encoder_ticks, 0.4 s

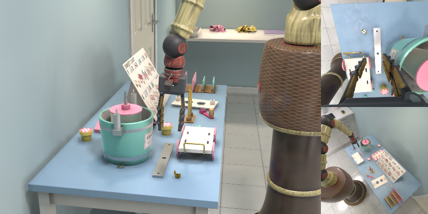R joints -33 54 6 94 -5 24 135, 568 335 149, 5 -1 -100, 99 -14 5, 54. Torso joints 399. Base. Camera 542 1639 662, 4 -94 -33, -100 -5 0
1677,2657,2115,3117,1994,2325,3581,54,399,0,0,2048

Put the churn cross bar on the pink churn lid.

1682,2724,2131,3065,1991,2288,3582,54,400,0,0,2048
